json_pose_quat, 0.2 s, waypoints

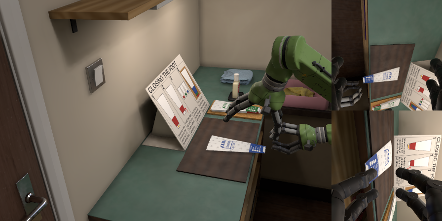R 570 68 842, 96 0 -27, 27 0 96, 27, tips 18 -22 147, 18 22 147, -18 22 147, -18 -21 147. L 628 348 1064, 32 -18 -93, 95 6 32, 126, tips 19 74 147, 18 -74 146, -18 -74 146, -18 74 146. Base. Camera 539 1230 1572, 33 -82 -46, -94 -34 -6
{"right": {"position": [0.570, 0.068, 0.842], "rotation": [0.427, 0.565, 0.564, 0.426], "gripper": 0.027, "thumb": [0.018, -0.022, 0.147], "index": [0.018, 0.022, 0.147], "middle": [-0.018, 0.022, 0.147], "ring": [-0.018, -0.021, 0.147]}, "left": {"position": [0.628, 0.348, 1.064], "rotation": [0.183, 0.684, 0.705, 0.049], "gripper": 0.126, "thumb": [0.019, 0.074, 0.147], "index": [0.018, -0.074, 0.146], "middle": [-0.018, -0.074, 0.146], "ring": [-0.018, 0.074, 0.146]}, "base": [0.000, 0.000, 0.000]}

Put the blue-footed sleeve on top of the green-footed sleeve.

{"right": {"position": [0.570, 0.068, 0.831], "rotation": [0.431, 0.557, 0.560, 0.436], "gripper": 0.025, "thumb": [0.018, -0.021, 0.147], "index": [0.018, 0.021, 0.147], "ring": [-0.018, -0.020, 0.147]}, "left": {"position": [0.628, 0.348, 1.063], "rotation": [0.182, 0.684, 0.705, 0.048], "thumb": [0.019, 0.075, 0.147]}}
